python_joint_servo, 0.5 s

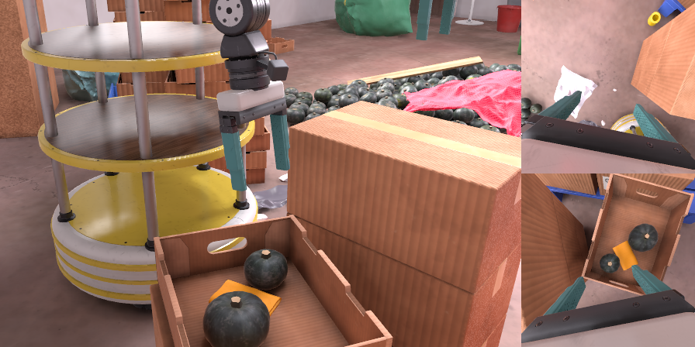R joints 5 77 -8 92 -27 0 19, 616 -205 548, 17 0 -98, 3 -100 0, 98. L joints 29 58 -4 87 -9 31 -23, 583 441 701, 0 0 -100, 0 -100 0, 110. Camera 1145 -771 898, -62 66 -41, 73 69 0
right.servo_j([0.090, 1.335, -0.135, 1.611, -0.478, 0.002, 0.328])
right.gripper.move(0.098)
left.servo_j([0.503, 1.005, -0.063, 1.523, -0.165, 0.537, -0.396])
left.gripper.move(0.110)

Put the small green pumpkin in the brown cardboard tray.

finish()
